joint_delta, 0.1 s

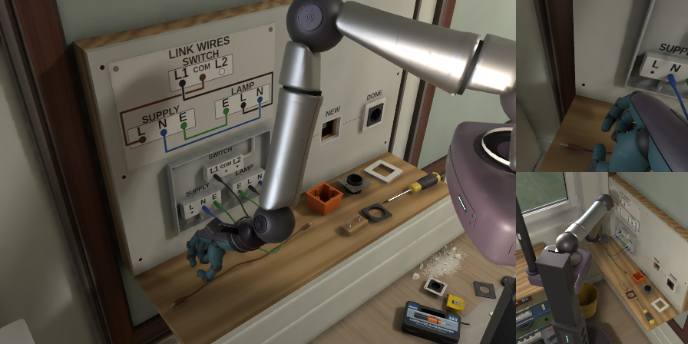R joints 18 82 24 97 25 -50 10, 601 7 69, 38 30 -88, 64 -77 1, 8, tips 18 30 107, 18 63 108, 6 44 74, -10 40 66, -21 39 60. Torso joints 956. Base. Camera 381 665 802, 11 -81 -57, -99 -14 0

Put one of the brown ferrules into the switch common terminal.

R525508495484416548509499t500500500i500500500m500500500r500500500l500500500
